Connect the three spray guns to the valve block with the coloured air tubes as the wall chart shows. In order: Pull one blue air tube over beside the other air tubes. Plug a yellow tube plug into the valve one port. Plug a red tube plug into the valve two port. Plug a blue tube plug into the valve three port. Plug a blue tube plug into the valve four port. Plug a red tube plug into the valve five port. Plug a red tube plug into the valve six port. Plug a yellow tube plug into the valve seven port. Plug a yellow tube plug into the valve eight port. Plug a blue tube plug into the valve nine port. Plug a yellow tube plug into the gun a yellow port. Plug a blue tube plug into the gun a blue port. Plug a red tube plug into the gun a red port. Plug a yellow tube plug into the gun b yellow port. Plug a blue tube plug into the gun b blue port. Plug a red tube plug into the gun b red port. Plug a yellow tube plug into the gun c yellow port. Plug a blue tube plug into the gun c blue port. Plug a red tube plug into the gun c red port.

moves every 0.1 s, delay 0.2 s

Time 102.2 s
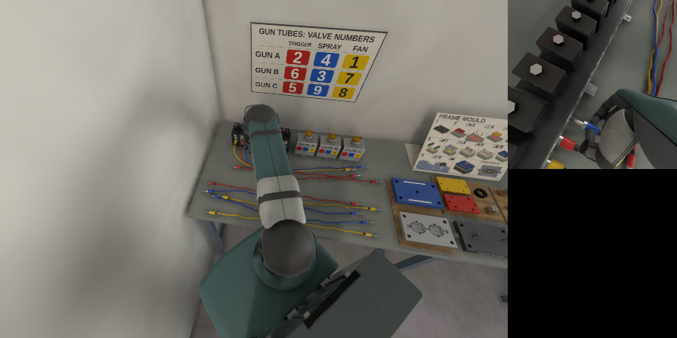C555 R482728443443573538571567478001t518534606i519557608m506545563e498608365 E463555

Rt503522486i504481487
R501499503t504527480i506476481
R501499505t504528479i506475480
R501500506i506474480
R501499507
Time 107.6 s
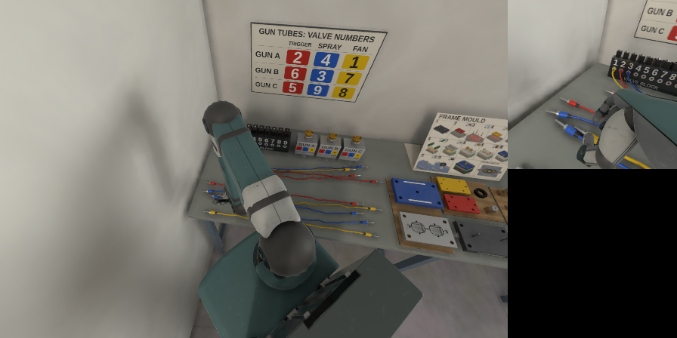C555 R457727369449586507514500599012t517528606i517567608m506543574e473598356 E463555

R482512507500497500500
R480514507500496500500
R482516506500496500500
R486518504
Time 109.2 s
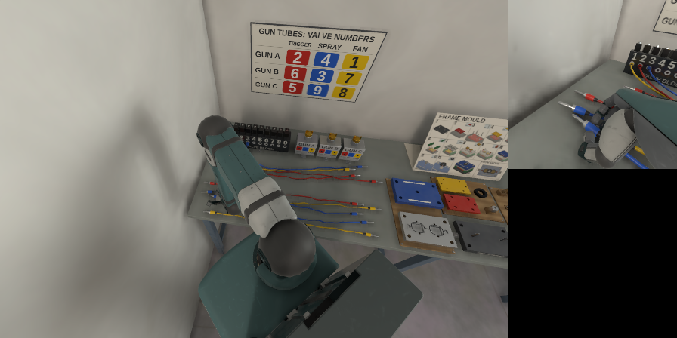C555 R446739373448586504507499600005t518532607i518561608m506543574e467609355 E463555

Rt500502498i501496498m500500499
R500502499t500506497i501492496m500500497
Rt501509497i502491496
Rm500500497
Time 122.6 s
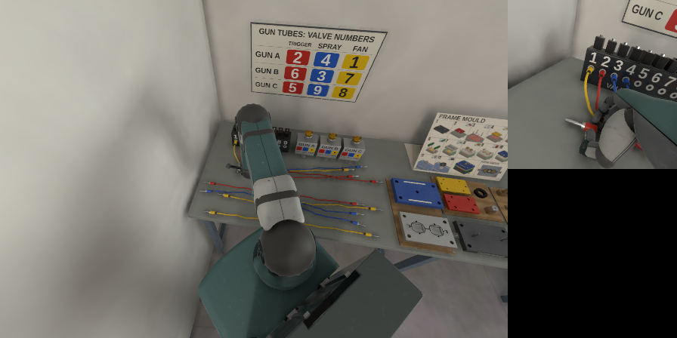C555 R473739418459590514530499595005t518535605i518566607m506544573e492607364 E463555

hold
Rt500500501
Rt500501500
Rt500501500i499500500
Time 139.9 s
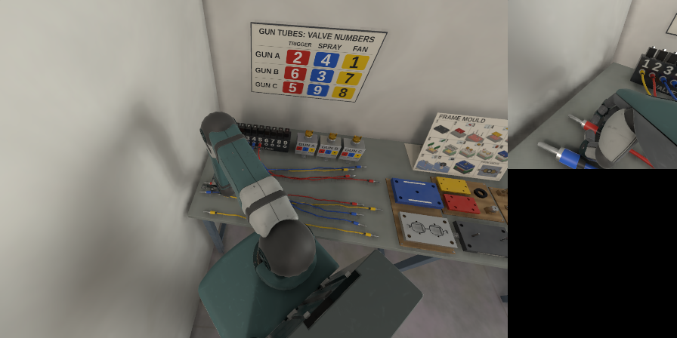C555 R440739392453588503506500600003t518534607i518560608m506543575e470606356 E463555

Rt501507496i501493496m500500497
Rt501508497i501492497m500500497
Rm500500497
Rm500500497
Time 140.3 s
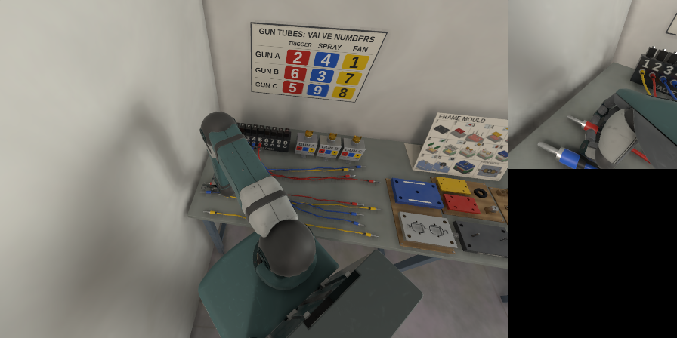C555 R440739392453588503506500600001t518535605i518558607m506543571e470606356 E463555

Rm500500497
hold
Rm500500497
hold
Rm500500497
hold
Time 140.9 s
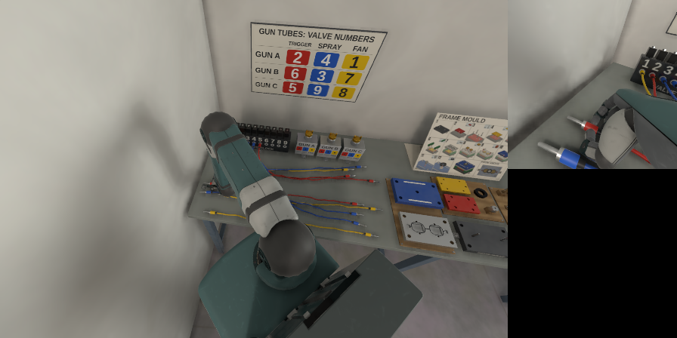C555 R440739392453588503506500600001t518535606i518558608m507544565e470606356 E463555

hold
R501501500m500501499
hold
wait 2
R500491500t501511494i502489493
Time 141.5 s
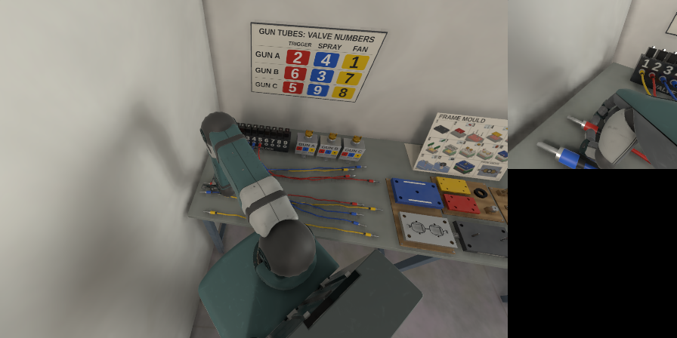C555 R441739392453588503506500600001t518535606i518558608m507544563e470607356 E463555

R500480500499501500500t501513494i503487492
R500466501497504502500t501514494
R503460501494507504500
R512464506491513506500i503486492
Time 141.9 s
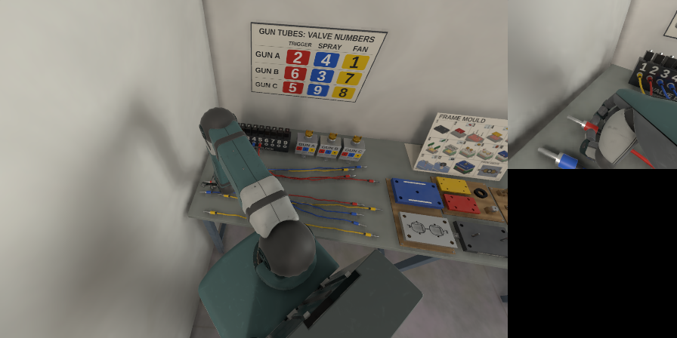C555 R441732392452588502508502600001t517535606i518558608m507544563e471599355 E463555

R522473511489518507500t502513493
R530485514489520507500
R535495517490521507500
R537500518491522507500
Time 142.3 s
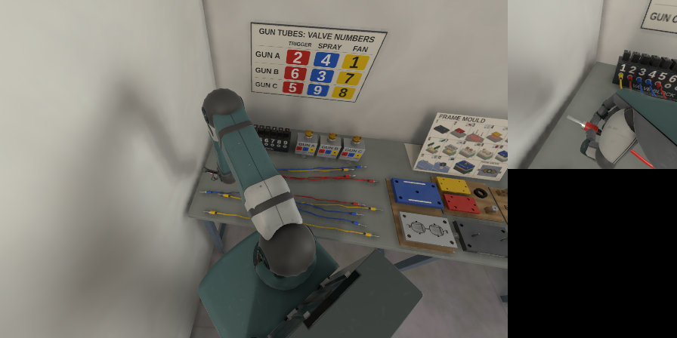C555 R448720396445583502530517594001t517535606i518558608m507544563e477586354 E463555

R537500518492522507500
R538499518492522507500
R539499518492522507500
R539500518492522507500
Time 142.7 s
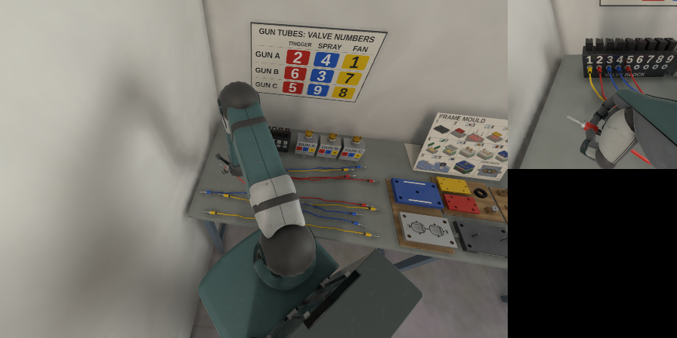C555 R463719403438578511555533577001t517535606i518558608m507544563e487585357 E463555

R538500518492522507500
R538500519492522507500
R539500518493522506500
R540500518493522506500
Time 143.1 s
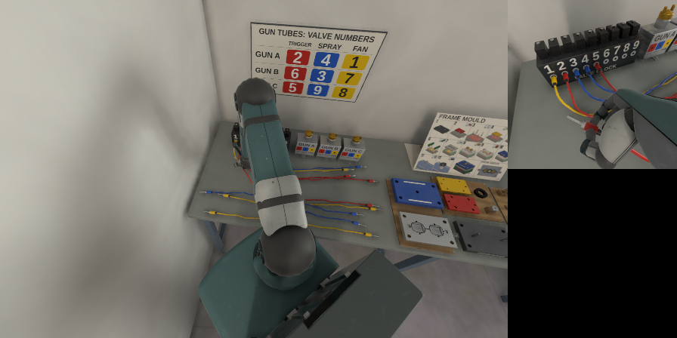C555 R478719411435573523571547552001t517535606i518558608m507544563e496584359 E463555

R540499518493522506500
R539499519493523507500
R539500519494523507500
R538502520494522506500
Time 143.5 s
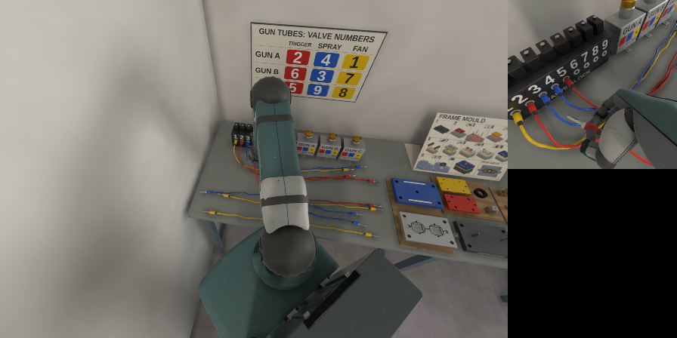C555 R494719419438570536578558522001t517535606i518558608m507544563e505584360 E463555

R535504522494521506500
R523514524495517505500
R509522525496512504500
R500523520497506502500
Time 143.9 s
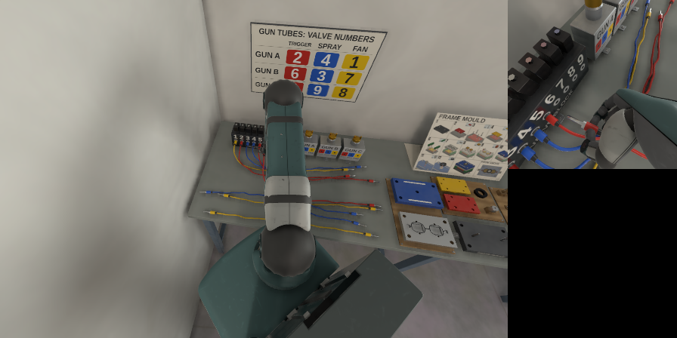C555 R507721429444568548575566494001t517535606i518558608m507544563e512589362 E463555

R497516514499503501500
R498508506
R499502502
hold
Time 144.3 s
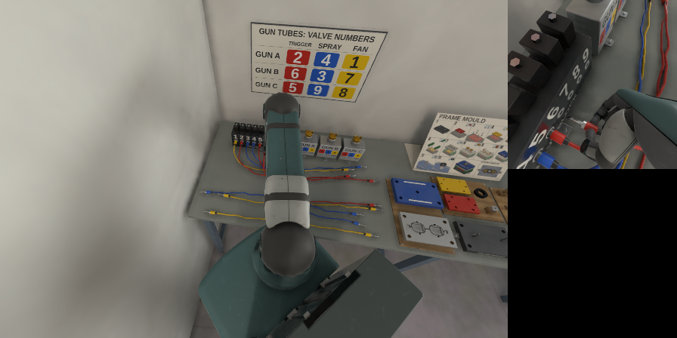C555 R506729435446568550573567487001t517535606i518558608m507544563e511599365 E463555

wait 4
R499500499
hold
hold
hold
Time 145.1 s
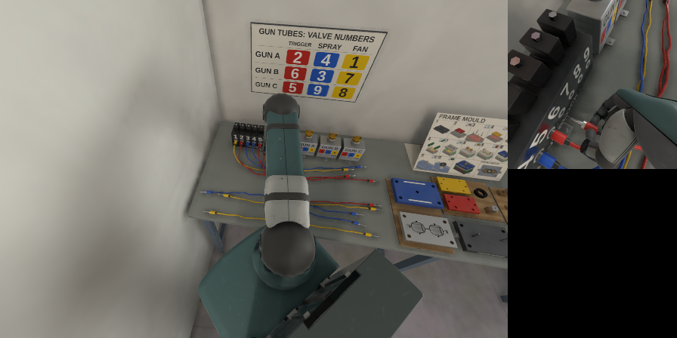C555 R506729435446568550573567487001t517535606i518558608m507544563e511599365 E463555

R502498504501501500500
R503497507
R503498510501501500500
R502499510
R501500506
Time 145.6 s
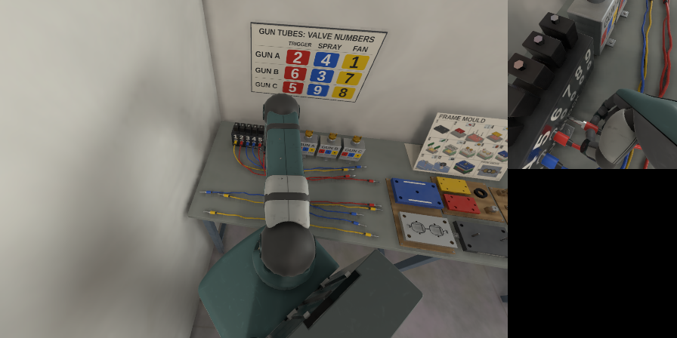C555 R507728437446567551573568487001t517535606i518558608m507544563e512599365 E463555

R501499503
hold
hold
Rt503516491i504483488
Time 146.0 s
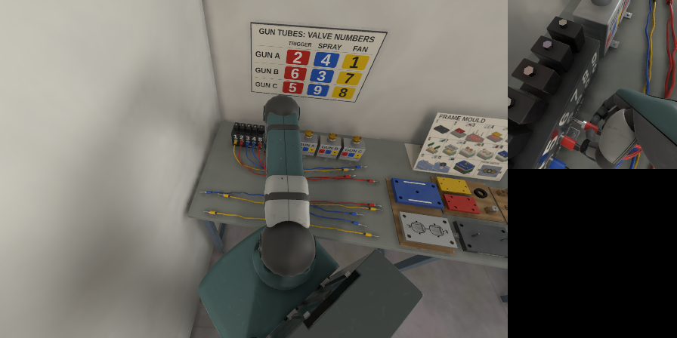C555 R507728439446567551572568487001t517535606i518558608m507544563e512600365 E463555

Rt504524484i506477481
R500500502t504527482i506475479
R500500504t505527481i507474478
R501500506
R501499507
R500498510
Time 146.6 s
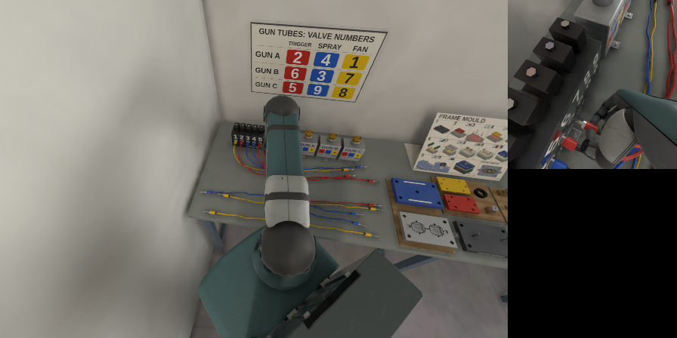C555 R507728440446567551572568487000t517536606i518558608m507544563e512601365 E463555

R500497514
R500497514
R500496514
R500496516
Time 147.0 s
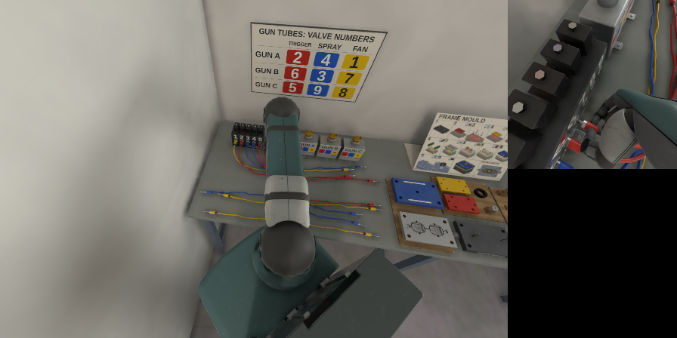C555 R507728443446567551572568487000t517536606i518558608m507544563e512603366 E463555

R501496517
R500497514
hold
hold
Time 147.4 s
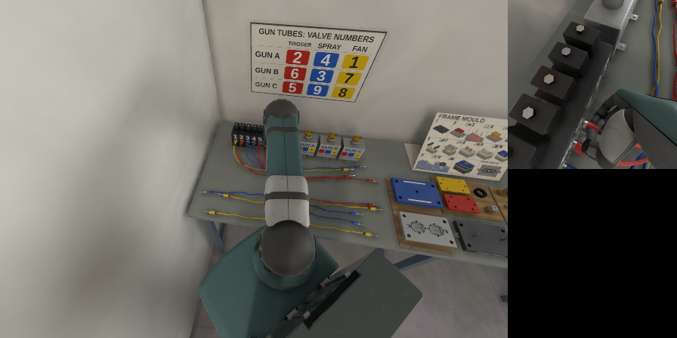C555 R508728446446567551572568486000t516537605i518559608m507544563e512604366 E463555

R499496509
R499497510
R499498507
R500499503
R500500500
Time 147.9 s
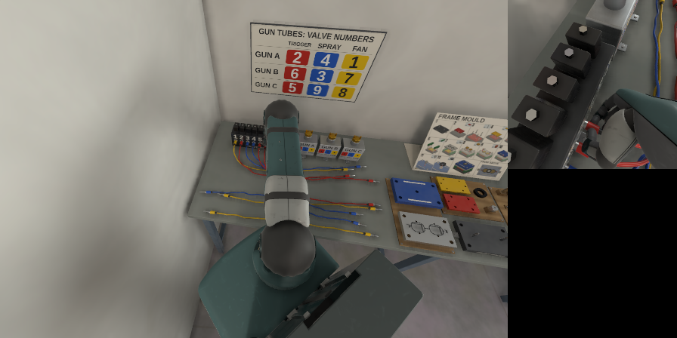C555 R508728446446567551572568486000t516537605i518559608m507544563e512605366 E463555

R501501496
Rt505526481i507473479
hold
hold
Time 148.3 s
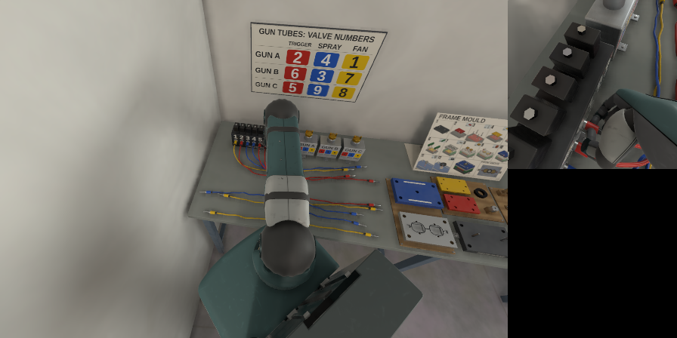C555 R508728445446567552572568487000t518536606i518558608m507544563e512604365 E463555

Rt501515491i503485491
R500500499t500500499i500499500
Rt500498500i500502500
R501499498t500496501i499504499
R505492493t500492500i499508499m500499503
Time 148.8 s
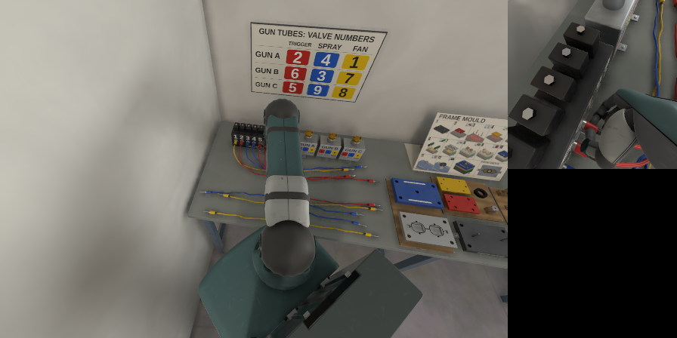C555 R508728445446567551573568487002t518534606i518559609m507544563e512604366 E463555

R509484486501499499500t500492500i499507499m500500506
R507475474504493497500t500496500i500504500m500499507
R499472463506486494500m500500506
R486480456507482493500t500501500m500500505
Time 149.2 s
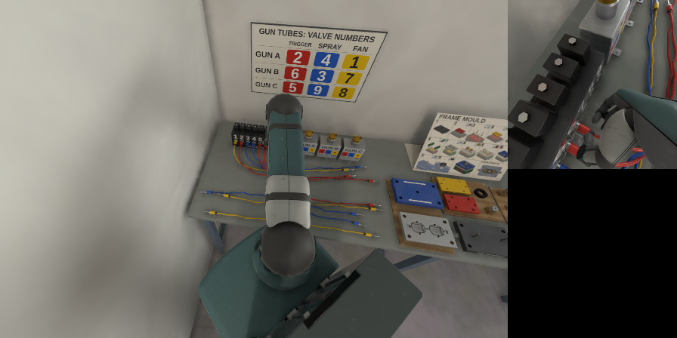C555 R511722439446567551574566492013t518527606i517567608m507544569e514595364 E463555

R475492454507480492500i500499500
R469500454507479492500
R467501454507478492500m500500501
R467502452507478492500
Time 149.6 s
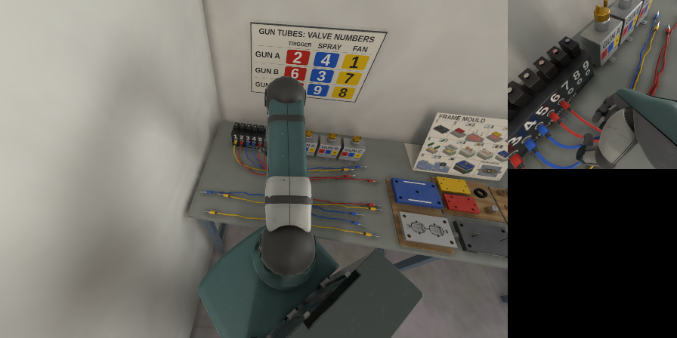C555 R502717420440568542580557520012t518527606i518566608m507544573e510583360 E463555

R466501453507478492500
R466502453507478492500
R466502454508477492500
R465502453508476492500
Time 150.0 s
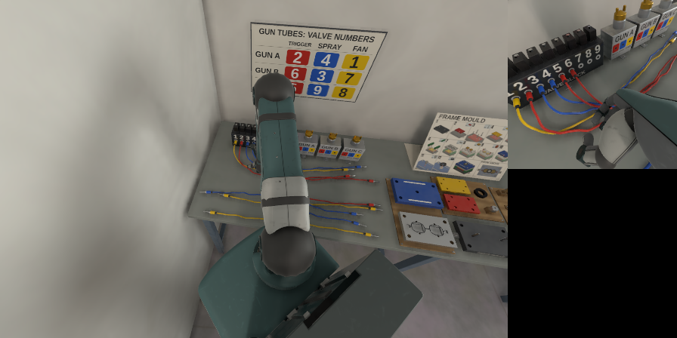C555 R489717400437572530574544550012t518528606i518566608m507544574e502581359 E463555

R465501453509476492500
R465501453509475492500
R465502452509475492500
R465503452510474492500
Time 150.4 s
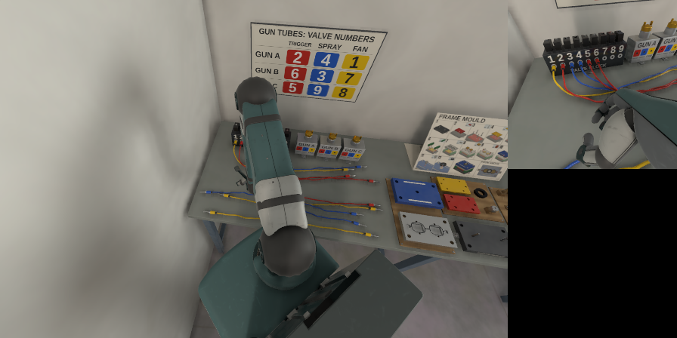C555 R476718380439577517556527578012t518528606i518566608m507544574e491584358 E463555

R465504453511473492500
R466510456510474493500
R470516459509476494500
R477517468508481496500
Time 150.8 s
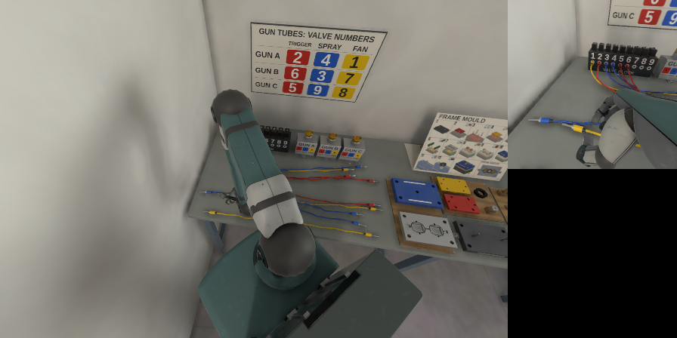C555 R463720361444583507525509596012t518528606i518566608m507544574e475593356 E463555

R484514478506487498500
R491509489502493499500
hold
R499500499
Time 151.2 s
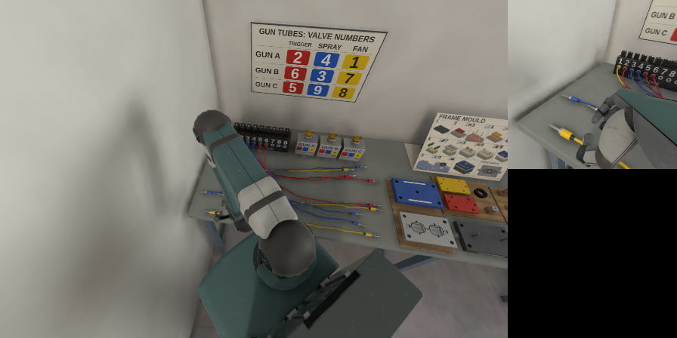C555 R456726351447585503505500600012t518528606i518566608m507544574e465604353 E463555

hold
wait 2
R494504502500499500500
R487509503500497500500
R481513504500496500500
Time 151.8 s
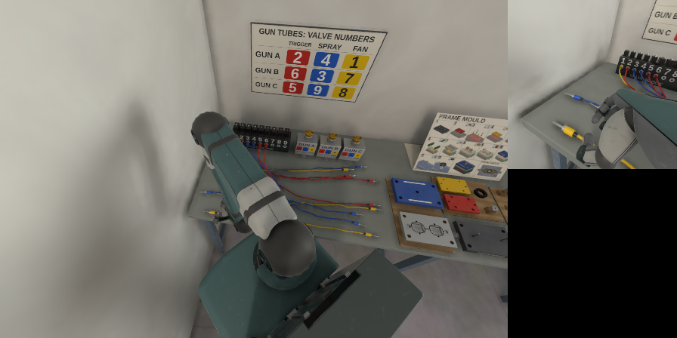C555 R456727350447585502505500600012t518528606i518566608m507544574e464604352 E463555

R480514504500496500500
R482517504500496500500
R485519503500497500500
R491518502500498500500
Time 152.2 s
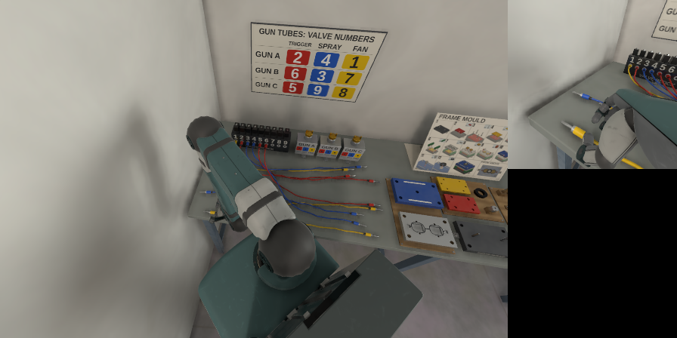C555 R448732352447585499499500600012t518528606i518566608m507544574e460608350 E463555

R497514501
R500508500
hold
hold
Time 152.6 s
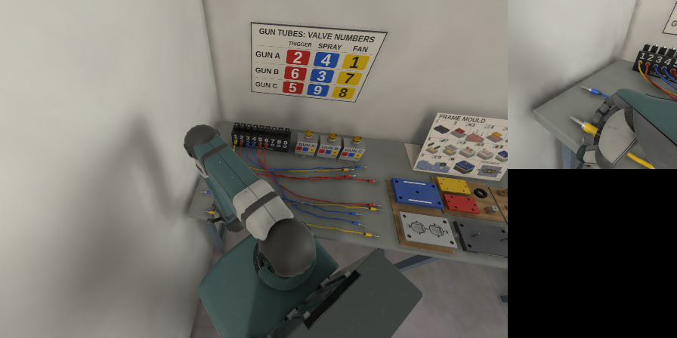C555 R445739353447585498496500600012t518528606i518566608m507544574e459613349 E463555

Rt500505500i500495500
hold
Ri501495500
Rt500502500i501495500
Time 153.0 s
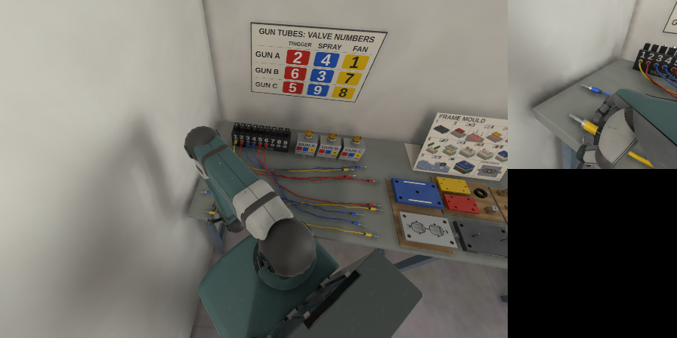C555 R445739353447585498496500600009t518530607i518563608m507544574e459613349 E463555

Ri501495500
Rt500499500i500499500
Rt500501498i500498498m500500499
Rt501505496i501495496m500500497
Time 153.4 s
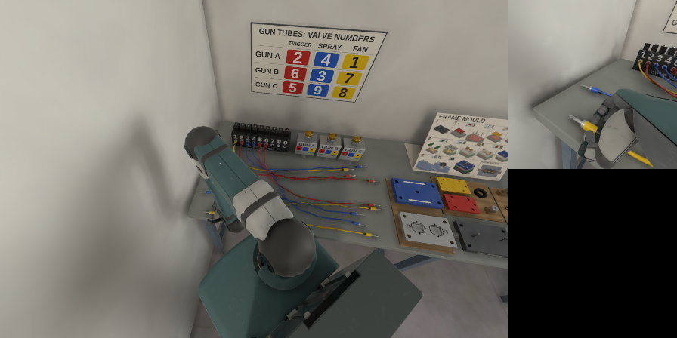C555 R445739353447585498496500600004t518532607i519558608m507544574e459613349 E463555

Rt501507496i501493496
Rm500500497
Rt500507498i501492497m500500497
Rm500500497
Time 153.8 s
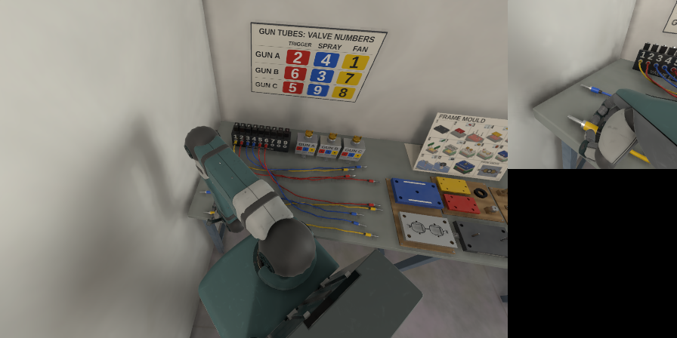C555 R445739353447585498496500600002t518534605i519558607m507544571e459613349 E463555

Rm500500497
Rt501507497i502492496m500500497
hold
Rm500500497
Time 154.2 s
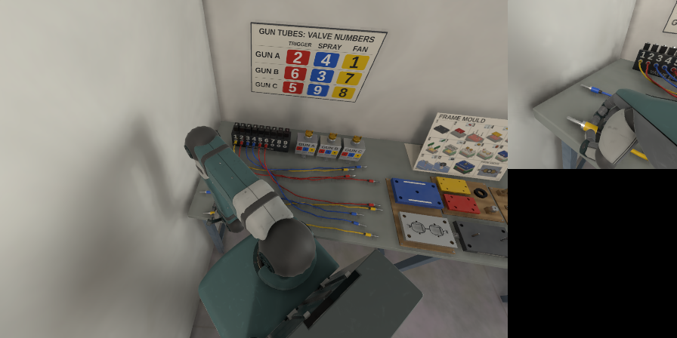C555 R445739353447585498497500600001t517534606i518557608m507544568e459613349 E463555

hold
hold
Rm500501498
R500496500t502511495i502488493
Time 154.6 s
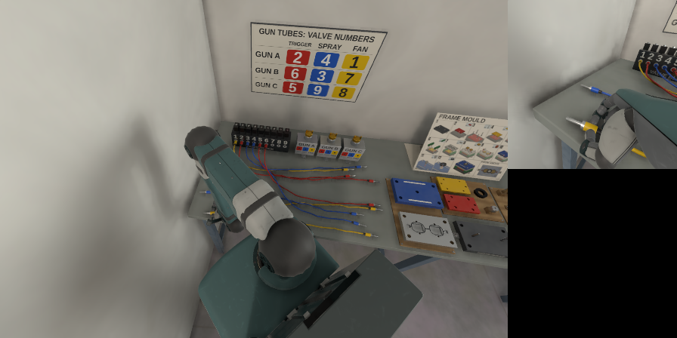C555 R445739353447585498497500600001t518534606i520557608m507544564e459613349 E463555

R500487500t502512494i502487492
R500474501498502501500t502514493i499485491
R501463501495505502500
R506461505492510504500i502486492
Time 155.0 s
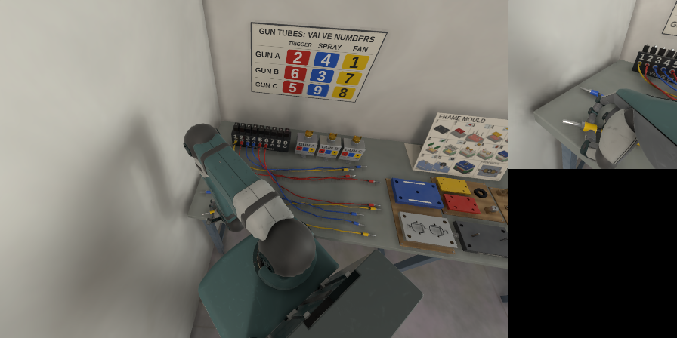C555 R445734353447585498498501600001t517534606i519557608m507545563e459608349 E463555

R515468514491515505500
R523479522490519505500
R529491528490521505500
R533498531491522505500
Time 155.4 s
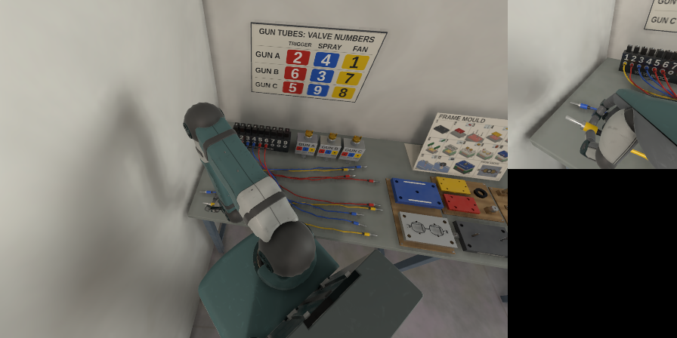C555 R450720358441581499517514598001t517534606i520556608m507545563e466591350 E463555

R534500533492522505500
R535500533492522505500
R535500533492522505500t504515492
R536499534492522505500
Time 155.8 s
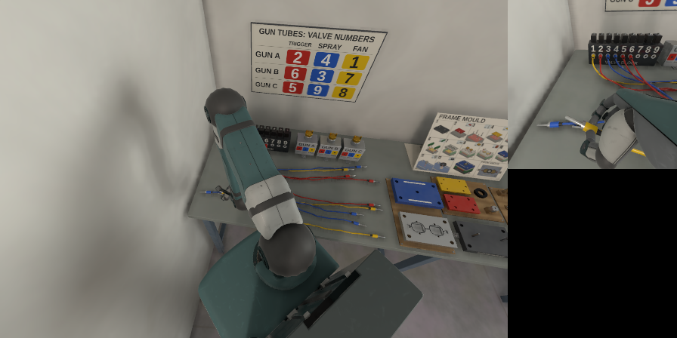C555 R463720371436577509545528585001t517534606i520556608m507545563e480587356 E463555

R537499534492523506500
R538499535493523506500
R539500535493522506500
R539500536493522506500
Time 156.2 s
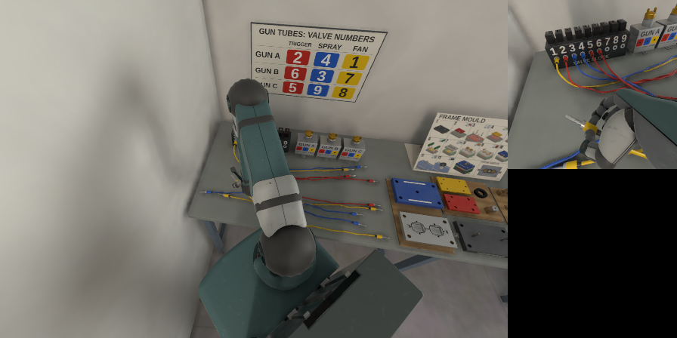C555 R477719386435573522566541562001t518534606i520556608m507545563e493583358 E463555

R540499537493522506500
R541499537493522506500
R540499537494522506500
R540500537494522506500
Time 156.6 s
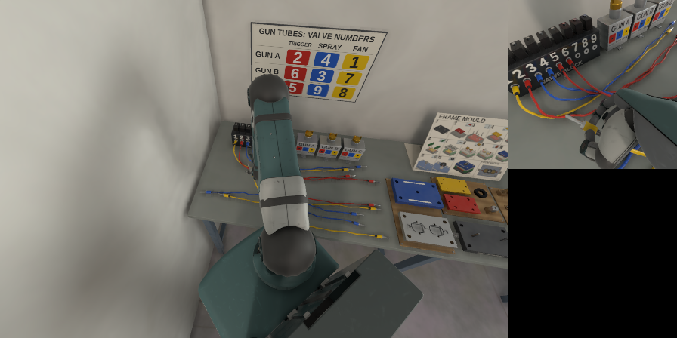C555 R493719401437570535578553534001t518534606i520556608m507545563e504582359 E463555

R540500537494521506500
R539501537494520506500
R538503538494520506500
R529509536495517505500
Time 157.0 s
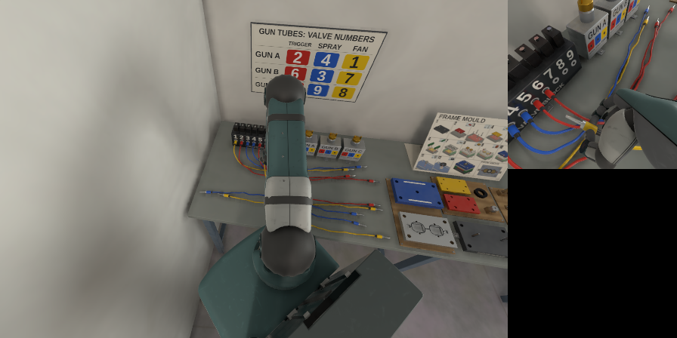C555 R509719417443568547578562505001t518534606i520556608m507545563e513584360 E463555

R514518533497511504500
R502522526498506503500
R496519518499503502500
R497512509499501501500
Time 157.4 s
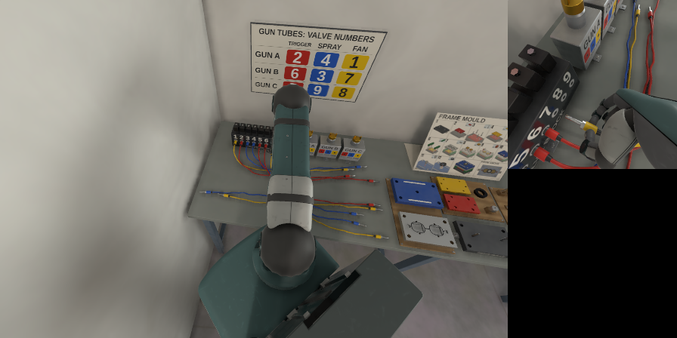C555 R515726431448567553573567487001t518534606i520556608m507545563e517594363 E463555

R499505503
hold
hold
hold
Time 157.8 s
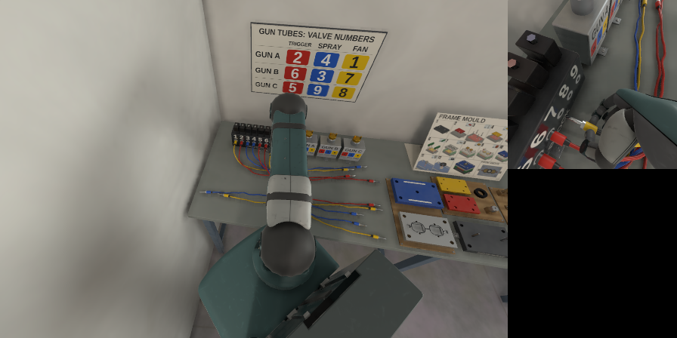C555 R515729434448567553573567486001t518534606i520556608m507545563e516598364 E463555

R501499501497499500500
R501498502493498500500
R502498504492497499500
R502498506494497499500
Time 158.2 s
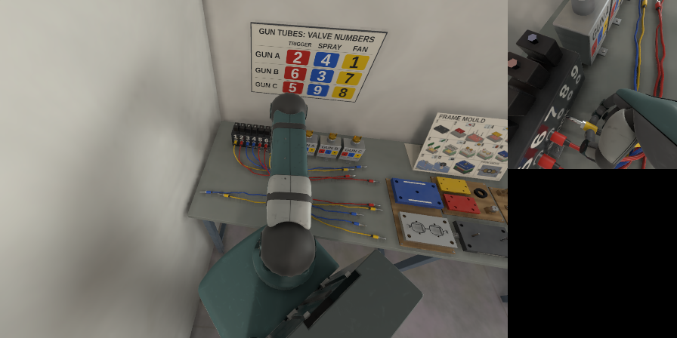C555 R515728434448570549573566484001t518534606i520556608m507545563e516598364 E463555

R502499508496498500500
R502499509
R501500506500500500500t504514492
hold
